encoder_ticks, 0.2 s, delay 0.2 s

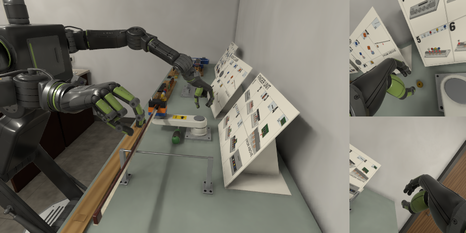R joints 103 83 -111 126 -2 -49 95, 539 -363 270, 72 -8 -69, 68 -9 72, 20, tips 15 29 124, 23 64 125, 7 65 125, -10 40 66, -22 39 59. L joints 94 22 -115 60 67 -60 80, 683 216 96, 0 0 -100, -87 -49 0, 38, tips 15 -20 124, 24 -73 125, 6 -73 125, -10 -40 66, -22 -39 60. Torso joints 457. Base. Camera 673 -737 470, -12 90 -42, 99 14 1
3218,2998,785,3478,2028,1495,3126,20,15,29,124,23,64,125,7,65,125,-10,40,66,-22,39,59,3119,2300,740,2732,2808,1364,2962,38,15,-20,124,24,-73,125,6,-73,125,-10,-40,66,-22,-39,60,457,0,0,2048

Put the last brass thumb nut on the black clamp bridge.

3215,2997,784,3478,2023,1495,3131,20,15,29,124,23,63,125,7,65,125,-10,40,66,-22,39,59,3066,2278,713,2693,2787,1414,2992,38,15,-20,124,24,-73,125,6,-73,125,-10,-40,67,-21,-39,60,459,0,0,2048
